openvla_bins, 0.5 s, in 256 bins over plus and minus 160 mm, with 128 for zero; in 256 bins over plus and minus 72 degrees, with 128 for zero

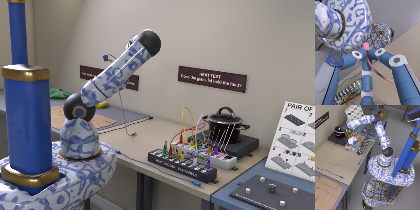R -204 -67 1492, -44 86 -24, 25 37 89, 2, tips 0 -10 147, 7 5 147, -8 3 146. Base. Camera 590, 4 -97 -24

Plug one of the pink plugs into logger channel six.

188 118 96 144 119 124 1 128 128 128 128 128 128 128 128 128 128 128 128
